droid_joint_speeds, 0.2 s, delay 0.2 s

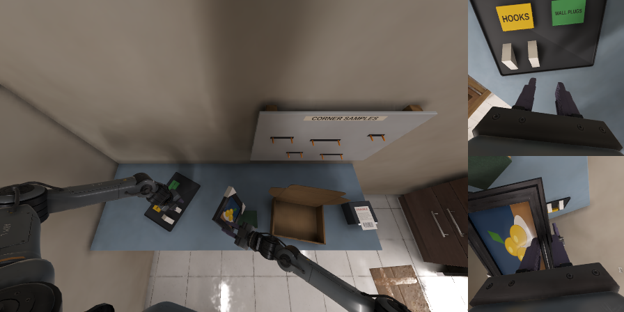R joints 20 35 -86 93 -4 7 26, 267 63 178, 15 91 -39, -98 19 7, 26. L joints 39 63 -89 98 -41 -24 -7, 308 344 125, 3 -8 -100, 87 -49 7, 40. Torso joints 744. Base. Head 15 63. Camera 221 17 1007, 44 12 -89, 26 -96 0

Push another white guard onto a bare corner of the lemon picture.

[-0.13, 0.00, 0.32, 0.20, -0.28, -0.19, 1.13, 1.00, -0.04, -0.06, 0.01, -0.15, -0.01, 0.01, 0.13, 0.57, 0.000, 0.000, 0.000, 0.00, 0.00, 0.00]
